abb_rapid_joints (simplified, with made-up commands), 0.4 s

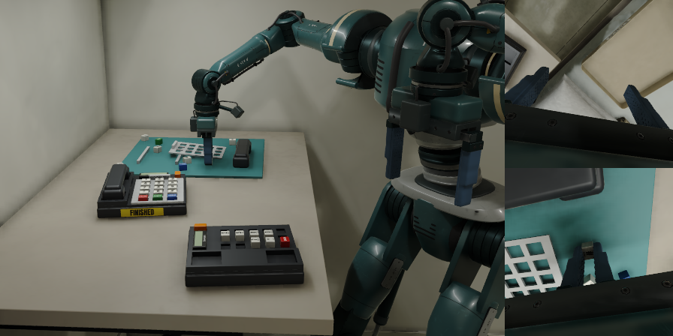R joints 62 101 -86 106 -91 66 -143, 287 -528 27, 0 1 -100, 53 85 1, 15. L joints 123 66 -109 112 106 -96 45, 397 309 238, 0 0 -100, 0 100 0, 110. Torso joints 412. Base. Camera 980 802 497, -50 -80 -32, -85 53 1
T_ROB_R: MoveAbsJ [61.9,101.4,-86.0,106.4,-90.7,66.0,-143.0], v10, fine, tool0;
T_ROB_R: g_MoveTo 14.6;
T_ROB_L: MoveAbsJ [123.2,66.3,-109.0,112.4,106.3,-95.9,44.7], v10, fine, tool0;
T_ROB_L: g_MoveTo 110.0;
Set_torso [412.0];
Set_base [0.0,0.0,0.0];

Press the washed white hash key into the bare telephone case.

T_ROB_R: MoveAbsJ [63.9,102.4,-79.4,112.8,-90.2,74.1,-132.4], v150, fine, tool0;
T_ROB_R: g_MoveTo 0.0;
